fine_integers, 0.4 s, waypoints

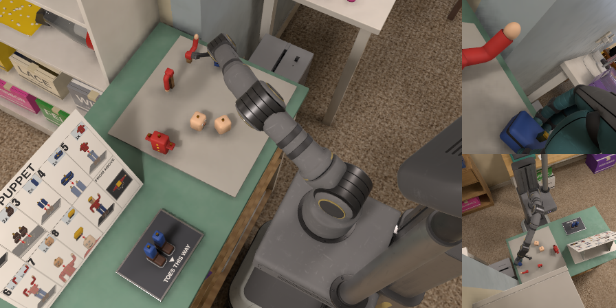R 540 -340 28, 0 0 -100, 28 -96 0, 24, tips 13 22 104, 17 58 105, 3 59 105. Base. Camera 124 475 1198, 18 -41 -89, -88 -47 3
54025,-34038,2783,-31077,-4491,-59,2389,1305,2198,10400,1740,5809,10506,328,5884,10464,0,0,0

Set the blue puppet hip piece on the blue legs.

53722,-32206,6785,-31025,-4829,-61,974,1401,3535,10009,1738,4671,10226,359,5388,10329,17,0,-4
